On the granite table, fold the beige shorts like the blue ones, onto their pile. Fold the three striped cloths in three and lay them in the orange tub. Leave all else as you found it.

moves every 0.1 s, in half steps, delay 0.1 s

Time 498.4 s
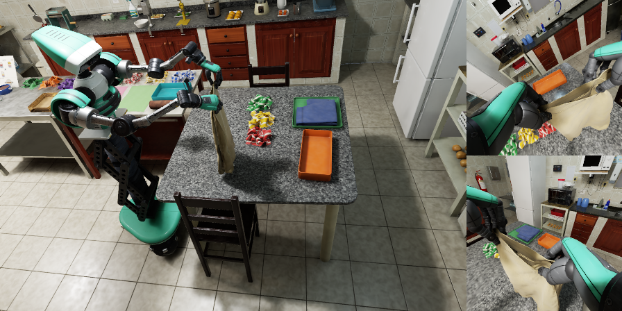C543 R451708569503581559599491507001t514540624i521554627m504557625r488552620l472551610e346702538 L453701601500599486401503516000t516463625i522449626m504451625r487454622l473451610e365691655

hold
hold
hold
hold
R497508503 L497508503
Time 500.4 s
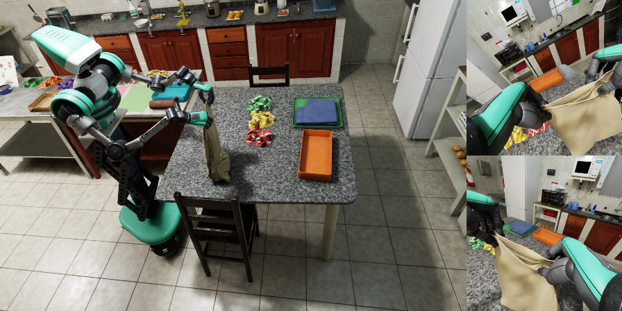C543 R434738577517584551598480499001t514540624i521554627m504557625r488552620l472551610e327734531 L436733609513596475403517517000t516463625i522449626m504451625r487454622l473451610e353727678

R471540511495504496500 L472546513495500496500
R473540511495502496500 L474546514495500496500
R473542510497504497500 L473546511495500496500
R473542510497504497500 L474548512495502496500
R474544508495504496500 L475548510495502496500
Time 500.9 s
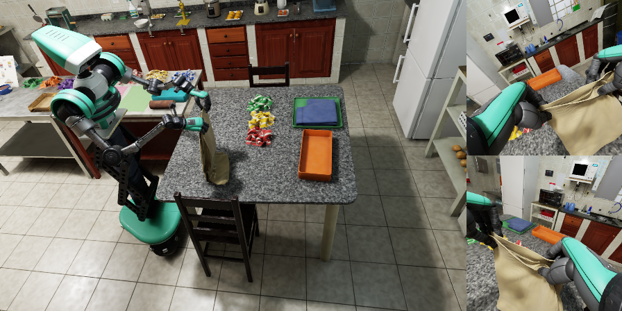C543 R427749579522585547597477496001t514540624i521554627m504557625r488552620l472551610e318741531 L429745612516594470404522516000t516463625i522449626m504451625r487454622l473451610e343737686

R476544508495504496500 L477550511495500496500e462520529
R476544508495504496500 L477550511495500496500
R475544510495504496500 L477550511496500494500
R476544508495504496500 L477550511495500496500
R476544508498504495500 L477550511495500496500
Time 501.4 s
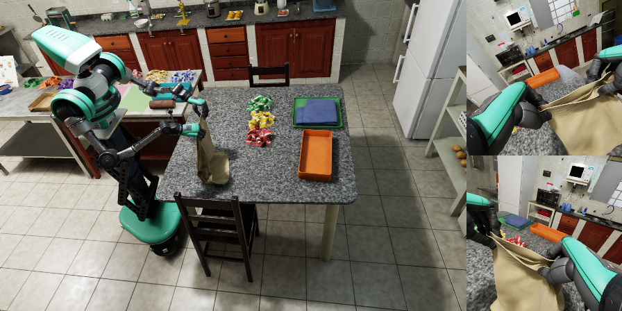C543 R421761582527586542596473494001t513540624i521554627m504557625r488552620l472551610e309747532 L423758614520592466405527516000t516463625i522449626m504451625r487454622l473451610e333742692

R478544509496504494500 L478550509495500496500
R478546507495504496500 L480548508496502494500
R483538507497504497500 L485540507
R488526504 L489530507499500497500
R495512502498502499500 L492516504
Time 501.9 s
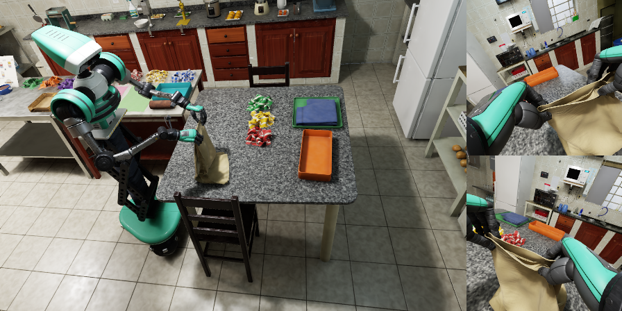C543 R416771584532586539595469492000t513540624i521554627m504557625r488552620l472551610e301752534 L419770616523590462406531516000t516463625i522449626m504451625r487454622l473451610e323746696

hold
R500500500 L500498500
hold
hold
B494501500
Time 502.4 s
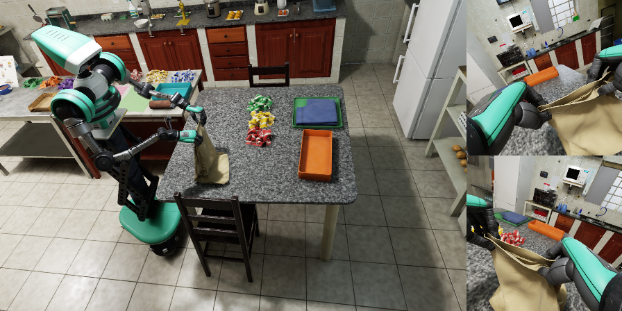C543 R416772584532587538595469491000t513540624i521554627m504557625r488552620l472551610e300753535 L418771616524590462406531515000t516463625i522449626m504451625r487454622l473451610e322747696

B484504500
B471507500
L488492504498500499500 B459509499
L487492506 B449511499
B441513499
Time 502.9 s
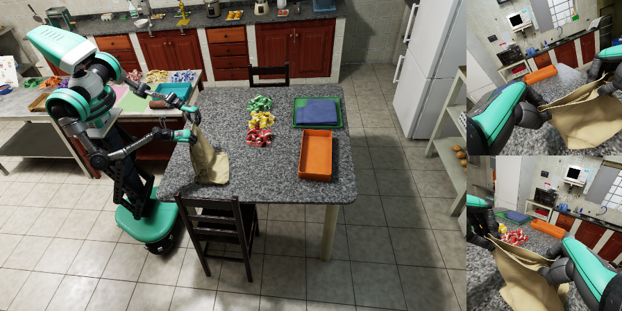C543 R404773588532587538595469491000t513540624i521554627m504557625r488552620l472551610e290753539 L406772621523590462406530515000t516463625i522449626m504451625r487454622l473451610e312747700

B437515500
B435515499
B435515499
R500500500 B438514499
B443513500
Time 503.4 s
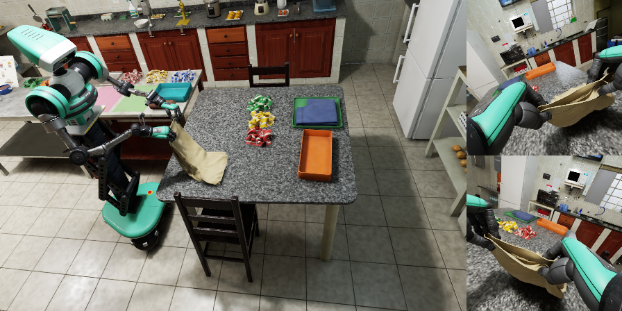C543 R372772600532587538595469491001t513540624i521554627m504557625r488552620l472551610e259753551 L374771633523589462406531515000t516463625i522449626m504451625r487454622l473451610e281747711

B451511500
B461509500
B474506499
B486503500
hold
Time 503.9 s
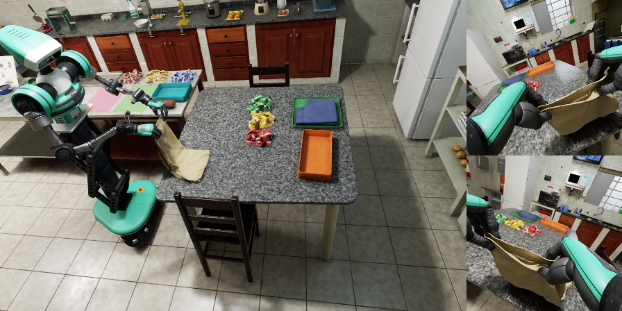C543 R351772608533587538594468491001t513540624i521554627m504557625r488552620l472551610e236753559 L354771641524589461406531515000t516463625i522449626m504451625r487454622l473451610e259747720

hold
hold
hold
hold
L495496502
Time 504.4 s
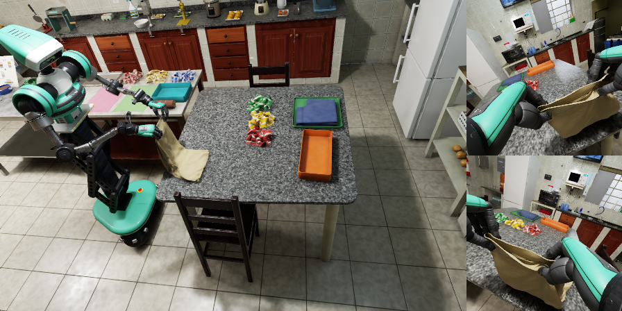C543 R352773608532587538595469491001t513540624i521554627m504557625r488552620l472551610e235753560 L354772640523589462406531515000t516463625i522449626m504451625r487454622l473451610e258747720

hold
hold
hold
hold
hold
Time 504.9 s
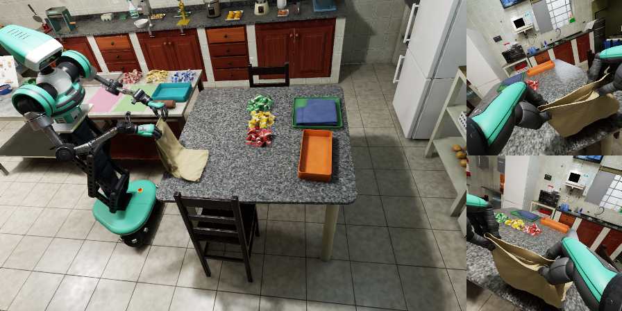C543 R351773608532587538595469491001t513540624i521554627m504557625r488552620l472551610e235753560 L354771640523589462406531515000t516463625i522449626m504451625r487454622l473451610e258747720

B501500500
B506500500
B514500500
B523500499
B530500499
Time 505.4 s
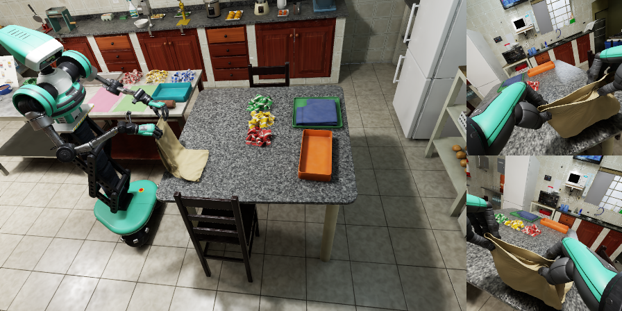C543 R354772608533587538594468491001t513540624i521554627m504557625r488552620l472551610e238753559 L356771640524589462406531515000t516463625i522449626m504451625r487454622l473451610e260747720

B536500499
B538500499
B537500499
B533500499
B527500499
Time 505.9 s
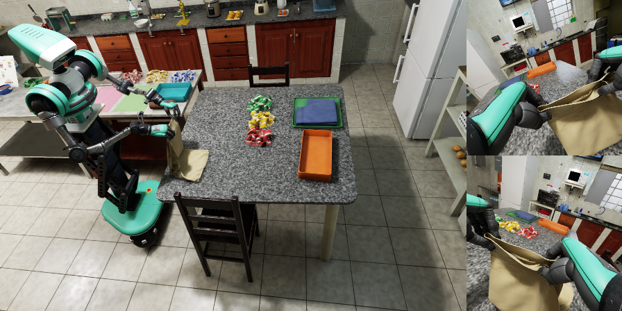C543 R373773604532587538595469491000t513540624i521554627m504557625r488552620l472551610e255753557 L376772637523590462406531516000t516463625i522449626m504451625r487454622l473451610e278747717

B520500499
B511500500
hold
hold
hold
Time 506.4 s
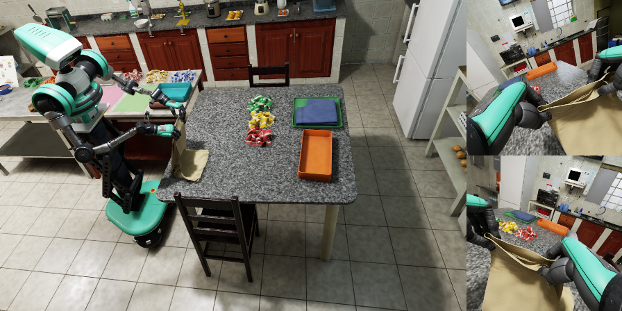C543 R380773603532587538595469491000t513540624i521554627m504557625r488552620l472551610e264753555 L383772635523590462406530516000t516463625i522449626m504451625r487454622l473451610e287747716

hold
hold
hold
hold
hold
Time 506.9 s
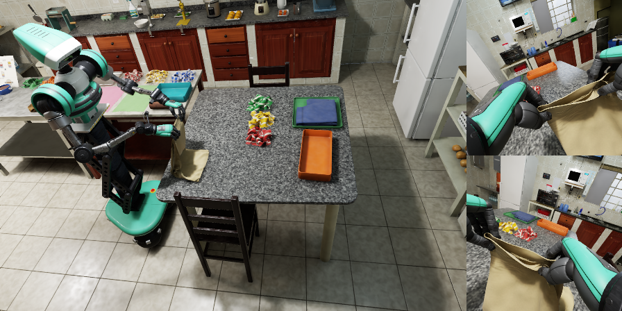C543 R380773603532587538595469491000t513540624i521554627m504557625r488552620l472551610e263753555 L383772635523589462406531516000t516463625i522449626m504451625r487454622l473451610e287747716

Re503506499 Le502506501
hold
R500498500e503516497 L500498500e506514502
Re505518498 Le508516503
Re505524498 Le508522503
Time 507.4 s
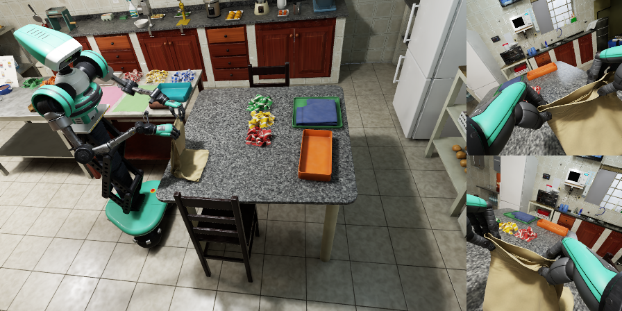C543 R380772603533587538594469490000t513540624i521554627m504557625r488552620l472551610e264754555 L382771635523589462406531516000t516463625i522449626m504451625r487454622l473451610e288748716

Re508524496 Le509522503
Re508526494 Le511524504
Re510530495 Le511526504
R501496498e512532496 L498496499e511528504
Re514534496 Le514530503
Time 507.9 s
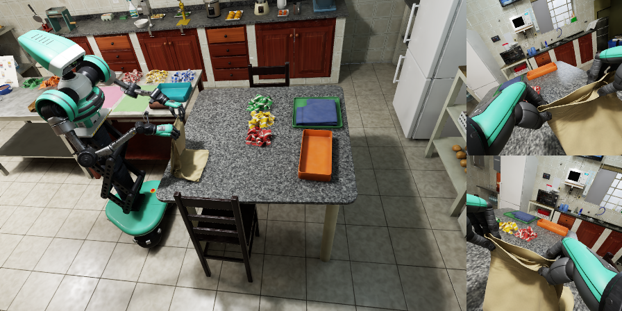C543 R380773603532587538595469490000t513540624i521554627m504557625r488552620l472551610e266761554 L382771635523589462406531516000t516463625i522449626m504451625r487454622l473451610e290755717

Re514536496 Le516534502
R500496500e517538495 Le516536502
Re518538496 Le518536502
R500496500e520538497 L499496502e521536501
Re522538497 Le521536501
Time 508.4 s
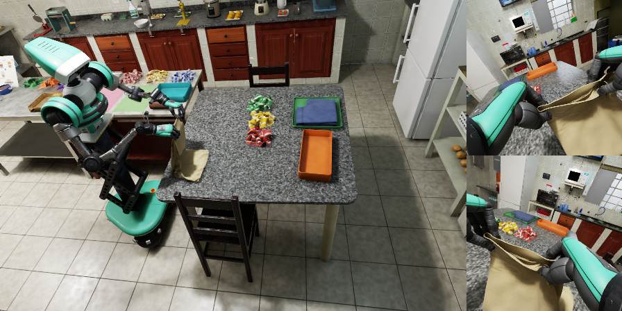C543 R380772603532587538595469490000t513540624i521554627m504557625r488552620l472551610e269770553 L382771635523589462406531516000t516463625i522449626m504451625r487454622l473451610e294763717

Re522538497 Le522536499
Re522538497 Le522536497
Re524538498 Le522536497
Re526538499 Le524536498
Re526538499 Le525536496
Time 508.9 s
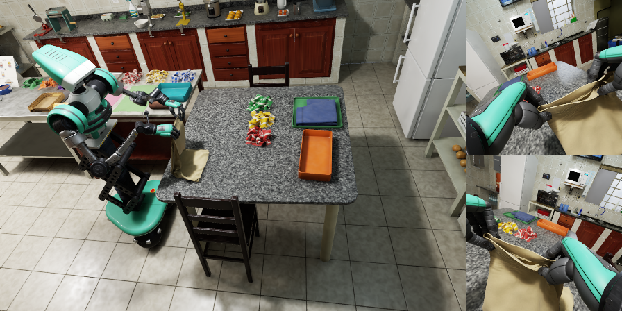C543 R380772603532587538595469490001t513540624i521554627m504557625r488552620l472551610e275780553 L382771636523589462406531516000t516463625i522449626m504451625r487454622l473451610e299773717

Re528536499 Le527536497
Re530536498 Le527534495
Re530536498 L498498499e527534495
Re532534501 Le528534493
Re532534501 Le528534493
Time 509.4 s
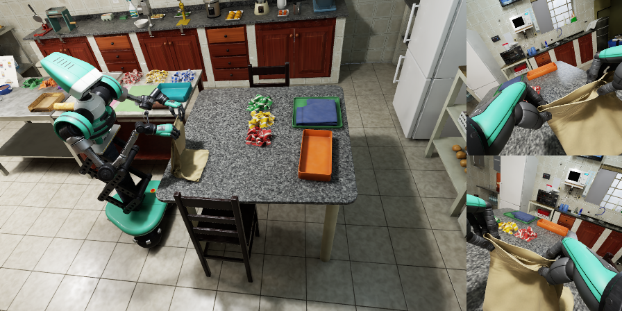C543 R380772603532587538595469490000t513540624i521554627m504557625r488552620l472551610e282790553 L382771635523589462406531516000t516463625i522449626m504451625r487454622l473451610e306782716

Re534534501 L499500502e530534494
Re536534500 Le532534492
Re538534501 Le535534491
Re538532501 Le536532489
Re534526501 L498500499e531528490
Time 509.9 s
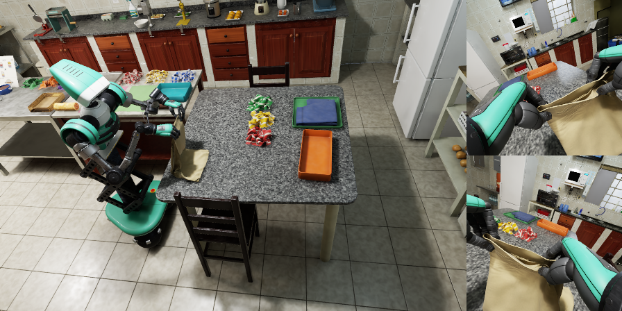C543 R380772603532587538595469490000t513540624i521554627m504557625r488552620l472551610e291799553 L383771636523590462406531516000t516463625i522449626m504451625r487454622l473451610e314791713

Re527520501 L498500499e524522492
R498500499e521516501 Le519516494
Re516514502 Le517514495
Re515512501 Le514512496
L500502500
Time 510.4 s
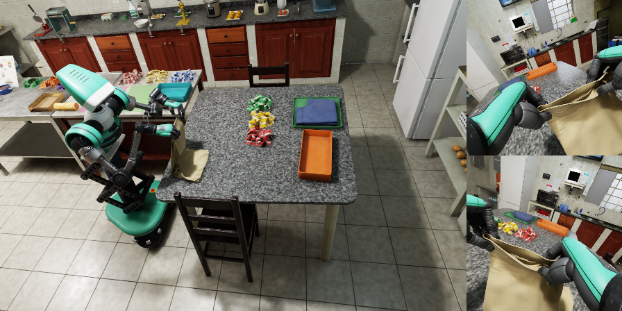C543 R380772603532587538595469490000t513540624i521554627m504557625r488552620l472551610e298804553 L382771636523589462406531516000t516463625i522449626m504451625r487454622l473451610e321796711

Re508508501 Le507508498
hold
hold
hold
hold
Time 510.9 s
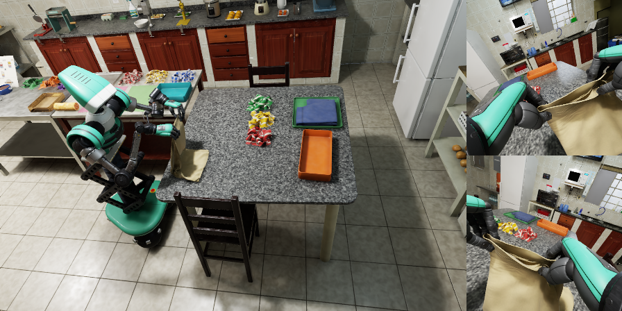C543 R380772603533587538595469490000t513540624i521554627m504557625r488552620l472551610e300805554 L383771635523589462406531516000t516463625i522449626m504451625r487454622l473451610e323798711

hold
hold
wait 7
R504504499499502504500 L504506499501500504500
R511510500500506506500 L511510500500500506500
R520516499500510511500 L517518500500500511500
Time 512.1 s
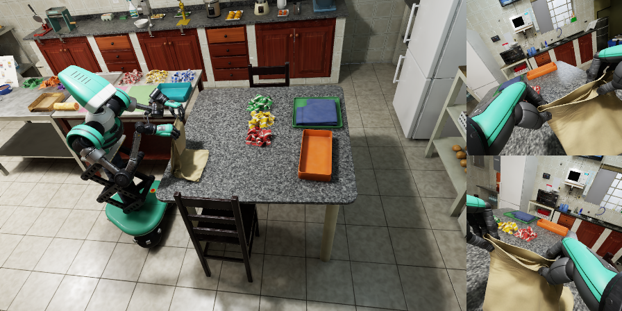C543 R380773603532587538595470490000t513540624i521554627m504557625r488552620l472551610e300805554 L383772635522590462406530516000t516463625i522449626m504451625r487454622l473451610e323797710

R523522500502512513500 L523522500500500513500
R526524499501514515500e517486500 L526526499501500515500
R526526499501514515500e517478487 L529526497501500515500
R527528495499514515500e516480491 L529528497502500513500
R529530496501512515500 L531530496500500513500
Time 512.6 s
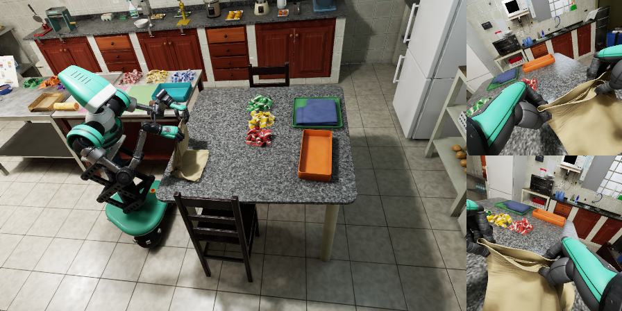C543 R386778603525590535596481480000t513540624i521554627m504557625r488552620l472551610e304802554 L388778635511592462403519516000t516463625i522449626m504451625r487454622l473451610e325797708

R531532496502510513500 L531534496500498513500
R534532495502506511500e511488498 L534534495500498513500
R534534495500504511500e512482485 L534536495502500511500
R532534492500504511500e510484489 L534536495500500511500
R532534492503504510500 L534536495500500511500
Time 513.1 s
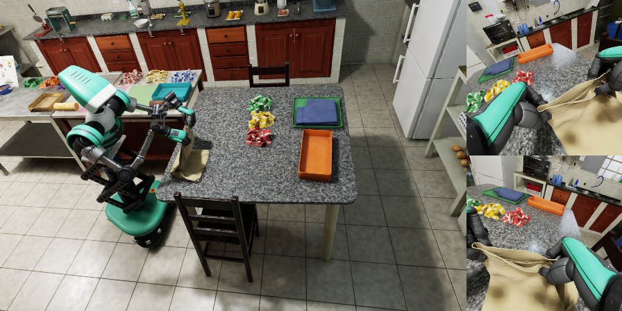C543 R394787601517592535596493472000t513540624i521554627m504557625r488552620l472551610e307798554 L396787634501593463402507516000t516463625i522449626m504451625r487454622l473451610e326796705

R532534494503506510500 L534536495500500511500
R534534495501506509500 L534534495501500509500
R534536495500504511500e514484503 L534534495501500509500
R534536495502502511500e515476493 L536534496500500511500
R534534493503502510500e515476495 L536534496500500511500
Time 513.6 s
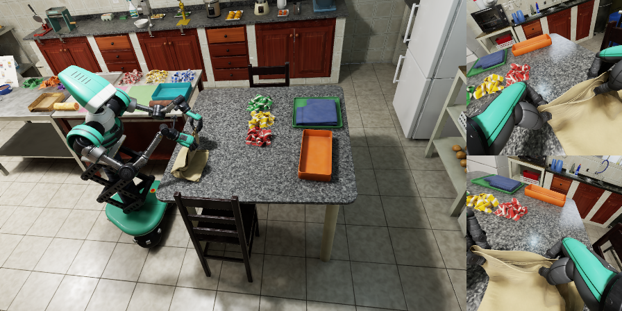C543 R402796600510593536595502469000t513540624i521554627m504557625r488552620l472551610e310796555 L405796633492593464401498516000t515463625i522449626m504451625r487454622l473451610e329795700

R534532493504500508500e515478499 L534534493501500509500
R534534495504500508500e515476499 L534534493501498509500
R534534493503500510500e518476504 L534534493503498510500
R536532494503502510500 L536534496503500510500
R536534496503500510500 L536534496501500509500
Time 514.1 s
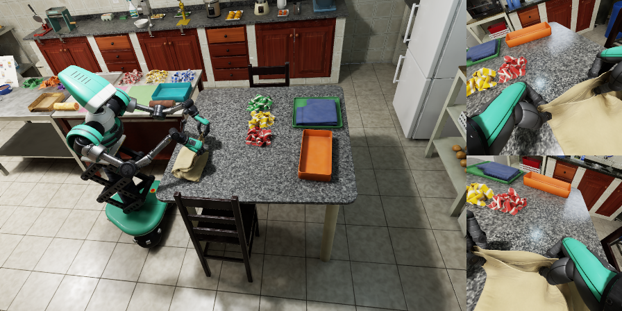C543 R411805598502592539594512468000t513540624i521554627m504557625r488552620l472551610e314789555 L414805631483592465402488515000t515463625i522449626m504451625r487454622l473451610e332792694

R536532496504500508500 L536534496501500509500
R534534493502498507500 L534534493502500507500
R534534493502498507500 L534534493502500507500
R534534493502498507500 L534534493502498507500
R534532495502498505500 L534534495502500507500
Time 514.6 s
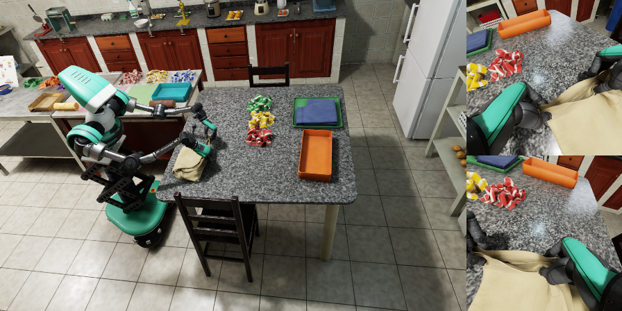C543 R420815597494591541593520470000t513540624i521554627m504557625r488552620l472551610e320783562 L423814630476591466403480516000t515463625i522449626m504451625r487454622l473451610e337785686

R527528497502498505500 L527528495501500504500
R518520498501498503500 L518520496
R509510499 L509510499
L502502501500500500500
hold
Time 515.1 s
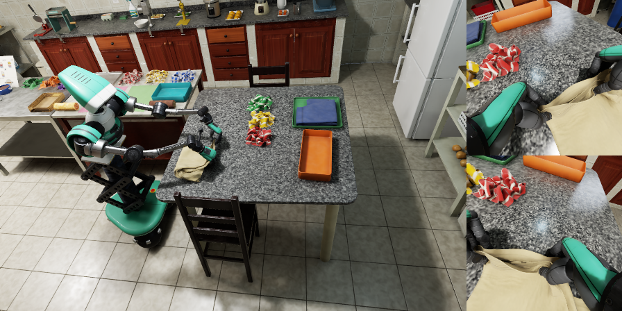C543 R426821596489590542593524472000t513540624i521554627m504557625r488552620l472551610e324774570 L429821629472590466404476516000t515463625i522449626m504451625r487454622l473451610e340778679

L500500500
hold
hold
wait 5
R500504500500498500500 L500504500501498498500
R502510501499496497500 L502510501
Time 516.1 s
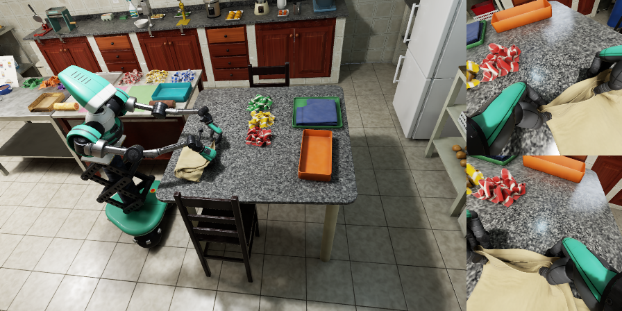C543 R426821596490590542593524472000t513540624i521554627m504557625r488552620l472551610e324775569 L429821629472590466404476516000t515463625i522449626m504451625r487454622l473451610e340777679

R502512501499494496500 L502514501501498496500
R502512501499494496500 L502512501499500496500
R502508501 L500508500
L500502500
hold
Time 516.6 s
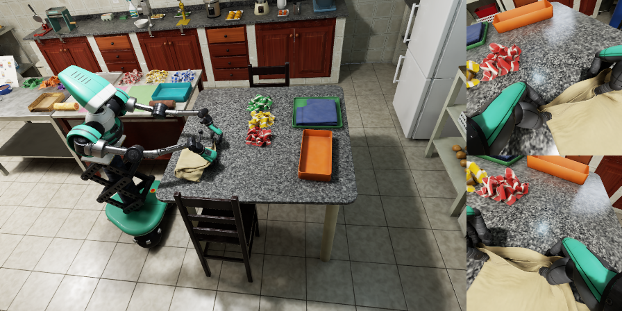C543 R427824596490591541595521475000t513540624i521554627m504557625r488552620l472551610e324775570 L430824629475591466403479515000t515463625i522449626m504451625r487454622l473451610e339780679

hold
Ri497475488r500499500 Lt505460479i496523489r500499500
Rt506526488i498482492m500493497r500501501l500502500 Lt503470486i497515493m501505496r500496500l499497500
Rt503508497i499496497m500497499r500504501l500505500 Lt501488495i499502498m500497499r500492500l498492501
Rt502497501i499503499m500501500r500506501l500508500 Lt500500499i500494499m500491500r500490500l501494499
Rt502495501i499503499r500505501 Lt500503500i503495499m500492501r500492500l500494500
Rt502495501i499502499l500505500 Li501497499m500493501l500495499
Rt502495500i499502499m500501500r500502500l500504500 Lt499505501i501497499m500495501r500496500l499494500
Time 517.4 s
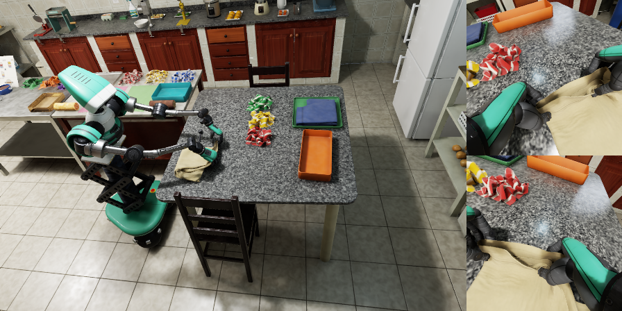C543 R427824596490591541594521475005t514538624i521558626m504558625r488557621l472558609e324775570 L430824629475591466403479515004t516462624i521442626m504444625r487444622l473444609e339779679

Rt501494500i500504499m500503500r500504500l500505500 Lt500504500i501497499r500496500l500494500
Rt500497500i500504499r500503500 Lt500503500i500498500m500498500
Ri500502500
Rt499498500i500503501m500504500r500504500l500504500 Lt500503500i499498501m500497500r500496500l500496500
Lt500503500i500497500m500497500
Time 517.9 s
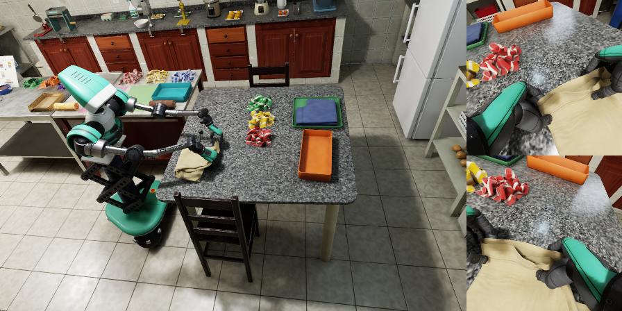C543 R427824596490591541595521475015t515531625i521562625m504561625r488561621l472564609e324775570 L430824629475591466403479515014t515467624i521438625m504439626r487439622l473437609e339779679

Lt500503500
Rt500499500 Li500499500
Rt500497500i500502500m500502500r500502500l500502500 Lt500503500i500498500m500497500r500498500l500498500
Rt500496500i500504500m500504500r500504500l500504500 Lt500504500i500497500m500496500r500496500l500496500
Rr500503500 Ll500497500
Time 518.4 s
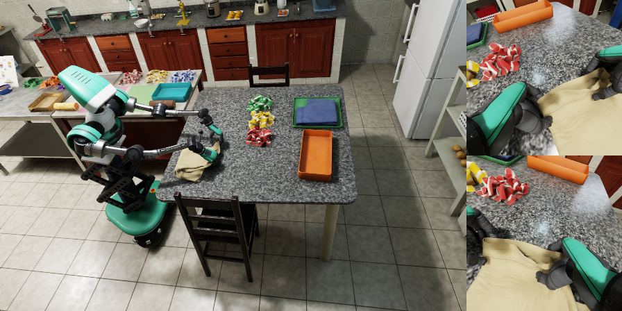C543 R427824596490591541595521475022t515528625i521565626m504565625r488566621l472568610e324775570 L430824629475591466403479515022t515472624i521435625m504434626r487434622l473432609e339779679

Rm500502500
Rt500498500i500502500m500502500r500502500l500502500 Lt500502500i500498500m500498500r500498500l500498500
Rt500496500i500503500m500503500r500504500l500503500 Lt500504500i500496500m500497500r500497500l500496500
Lt500503500
Rr500502500
hold
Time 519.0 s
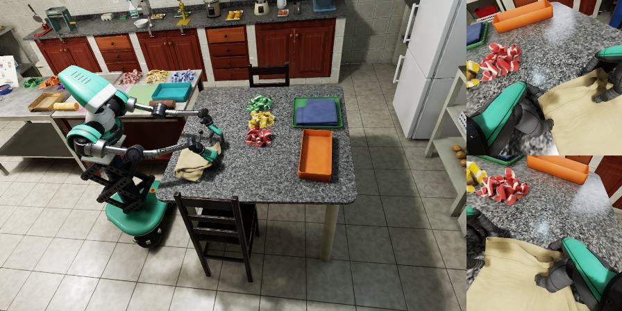C543 R427824596490591541595521475034t515522624i521571626m504571625r488572621l473573610e324775570 L430824629475591466403479515033t515477624i521428625m504429626r487429622l473426609e339779679

hold
R501498498499500497500 L502498501501500498500
R504496495498498493500 L506496502498500493500
R510492489496496486500 L513492505496500486500
R517484483495494477500 L519486511495500477500
R519474477495492473500 L524474517496500471500
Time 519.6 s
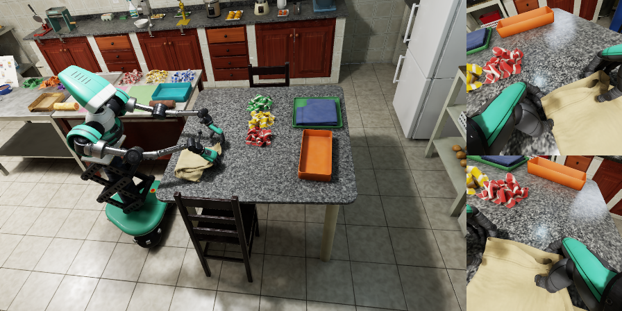C543 R429823595496592539596514477034t515522624i521571626m504571625r488572621l473573609e323777568 L432823629481592465402485515034t515477624i521428625m504429626r487429622l473426609e339781681

R515460471494490470500 L523460525496500471500
R510446467493486472500t500498500i500502500m500502500r500502500l500503500 L518446528497502473500t500503500i500498500m500498500r500497500l500498500
R493442461493486485500 L503440533502506484500
R472442458490486499500i500502500m500502500r500502500 L487444538508510494500m500497500l500498500
R455448459490488505500t501497500i500503500m500503500r500502500l500502500 L473446539513510500500t500503500i500498500m500497500r500498500l500498500
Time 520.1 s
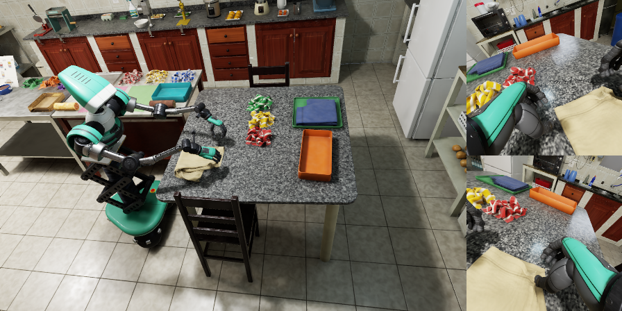C543 R431811586511594534599494487037t514521624i521573626m504573625r488574621l473576610e319782559 L436811636499593464402506518038t515479624i521427625m504427626r487426622l473424609e336786689

R444452461490490505500r500502500e478504443 L463452538512510502500i500498500m500497500r500498500l500497500
R436458465490490505500t500497500i500503500m500503500r500503500l500503500 L454458534512510502500t501503500i500497500m500497500r500497500l500497500
R434460466489490507500t500498500 L450460533510510501500
R432462470491490507500t500497500i500503500m500503500r500503500l500503500 L448462528510510501500t500503500i500497500m500497500r501497500l500497500
R432460470492490506500 L447462524511510504500t500503500
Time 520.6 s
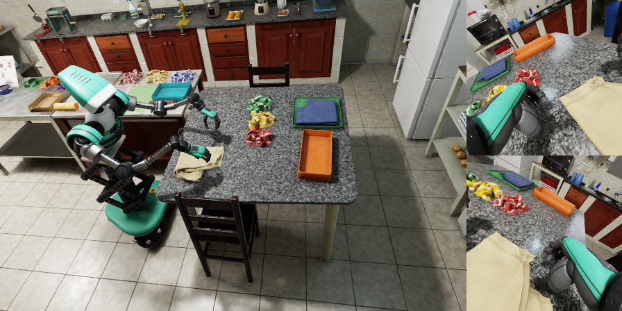C543 R415800576504597525600497496044t515517624i521576626m504576625r488577621l473579610e313784545 L425800646496597475404503527045t515483624i521423625m504423626r487423622l473421609e335786699

R432462471492488506500t500497500i500503500m500503500r500503500l500503500 L443462518510512501500t500503500i500497500m500497500r500497500l500497500e494496536
R429460473492486504500 L438460512508514501500
R428460476492486504500t500497500i500502500m500502500r500503500l500502500 L435462509508514501500t500502500i500498500m500498500r500498500l500498500
R427460478493486502500i500502500m500502500l500502500 L435462509506514500500t500503500i500498500m500498500r500498500l500498500
R427464478493484502500t500498500i500502500m500502500r500502500 L433464510507514498500r500498500
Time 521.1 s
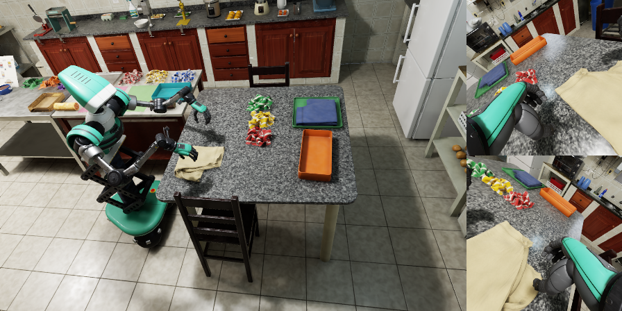C543 R397790569500598517600499507051t515514624i521580626m504580625r488581621l473583610e305785534 L410790650494598483407501538052t515486624i521420625m504420626r487419622l473417609e332786708

R425466479496484501500t500498500i500502500m500502500r500502500l500502500 L431464509507516498500t500503500i500498500m500498500r500498500l500498500
R423466483496484501500t500498500i500502500m500502500 L428466511505516498500r500498500
R422466485493486502500t500497500i500502500m500502500r500502500l500502500 L426466510504514499500t500502500i500497500m500498500r500498500l500498500
R424466488493486502500 L424470511506514500500
R425470490496486501500i500502500m500502500r500502500 L426470510507514498500m500498500r500498500
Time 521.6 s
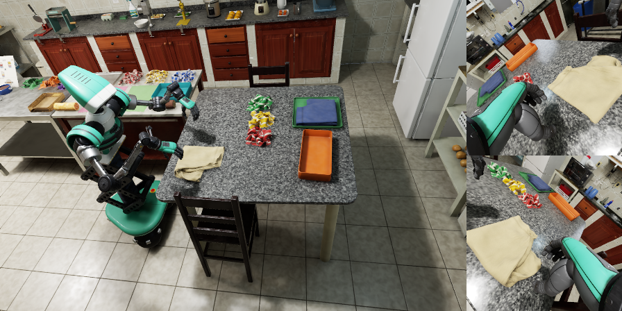C543 R378781565499599511598499520057t515511625i521583626m504583625r487583621l473586610e296785524 L392781653495599489413501549058t515490624i522417625m504417626r487416622l473414609e328787715

R439478493497488501500 L438478508504512499500r500499500
R455484495497492501500 L456484505502508501500
R478492496 L478492503
hold
L500500500
